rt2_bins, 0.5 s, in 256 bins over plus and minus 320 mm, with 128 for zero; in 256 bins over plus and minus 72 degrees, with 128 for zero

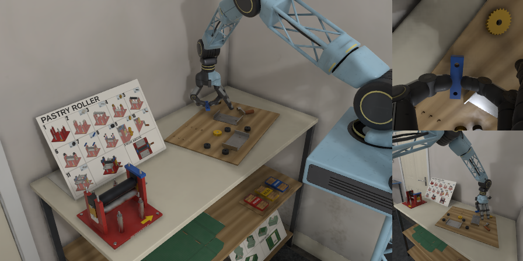R 821 -258 896, 0 0 -100, -74 -67 0, 12, tips 0 -21 158, 30 103 172, 0 15 160, -30 107 171. Camera -66 1014 1707, 51 -68 -52, -80 -60 -1

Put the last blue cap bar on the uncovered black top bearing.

0 128 130 130 128 128 129 255 128 128 128 128 126 129 128 128 128 128 126 129
